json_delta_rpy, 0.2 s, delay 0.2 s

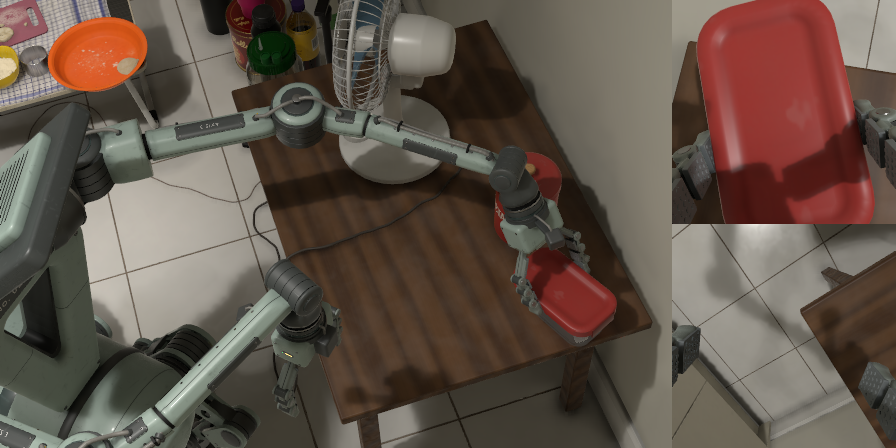R 547 95 191, 0 0 -100, 0 100 0, 116. L 792 467 62, 47 -15 -87, -37 -93 -4, 97. Camera 1046 -505 1652, -33 48 -81, 88 47 -8

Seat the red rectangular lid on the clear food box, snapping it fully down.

{"left": {"position": {"x": -0.1, "y": -0.5, "z": -0.1}, "rotation": {"roll": -0.1, "pitch": 0.1, "yaw": -0.1}, "grip": 0.75}}
